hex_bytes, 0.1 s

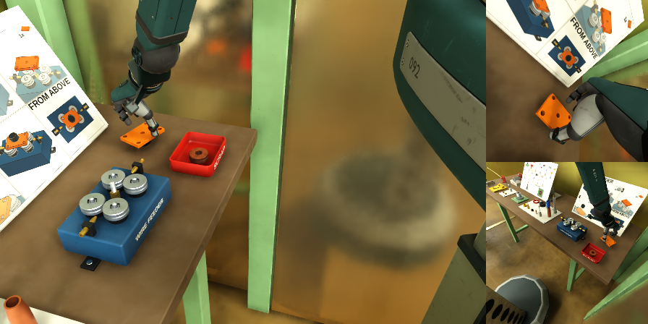R -220 477 749, 13 97 19, -83 1 55, 42, tips 15 7 125, 15 86 125, 6 44 74. Base. Camera 523, 0 61 79, 100 0 0

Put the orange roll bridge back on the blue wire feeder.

80E7FB8328008008008EF800800800800800800800800800800800800
